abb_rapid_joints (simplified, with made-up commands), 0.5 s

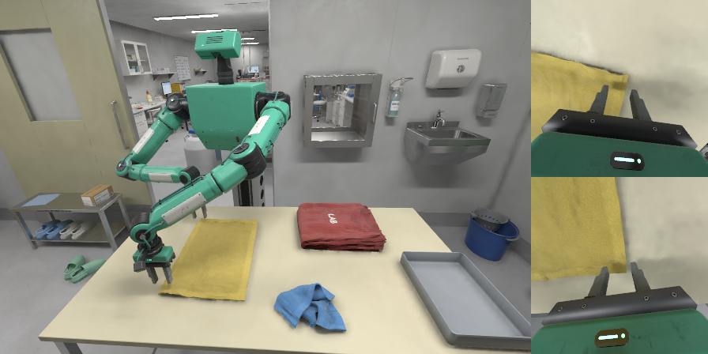R joints 36 35 -82 126 -138 91 74, 315 -81 47, -1 7 -100, 21 -98 -7, 41. L joints 76 2 -108 51 88 -69 -115, 684 -5 47, -1 5 -100, 22 -98 -5, 41. Torso joints 748. Base. Camera 1143 513 679, -87 -27 -42, -28 96 -4
T_ROB_R: MoveAbsJ [36.3,35.0,-81.8,126.5,-138.3,91.3,73.8], v10, fine, tool0;
T_ROB_R: g_MoveTo 41.0;
T_ROB_L: MoveAbsJ [75.6,1.6,-107.7,51.2,88.0,-69.2,-115.0], v10, fine, tool0;
T_ROB_L: g_MoveTo 40.7;
Set_torso [748.2];
Set_base [0.0,0.0,0.0];

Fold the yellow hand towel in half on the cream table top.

T_ROB_R: MoveAbsJ [34.5,35.0,-83.0,123.3,-140.8,87.9,72.4], v60, fine, tool0;
T_ROB_L: MoveAbsJ [72.7,-0.2,-107.8,46.9,86.9,-67.9,-116.7], v60, fine, tool0;
Set_base [-0.2,0.0,0.0];
